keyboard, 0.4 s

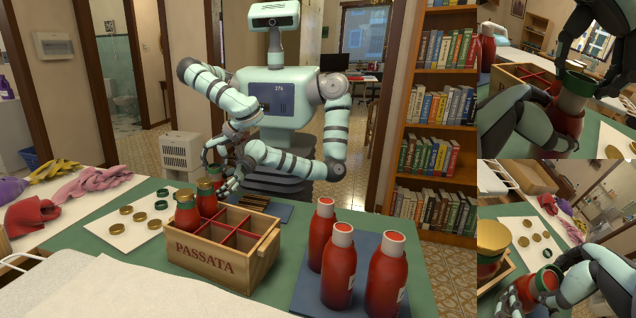R -82 338 820, -4 100 0, -93 -4 36, 39, tips 12 14 104, 18 65 105, 3 65 105. L -79 407 825, -87 42 -24, -26 -1 96, 58, tips 12 -6 105, 17 -76 107, 3 -77 105. Base. Camera 534, -1 36 93, 100 3 0

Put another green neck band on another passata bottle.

R> d1 f25 x15 thumb 0 -3 1 index -1 1 1 L> x15
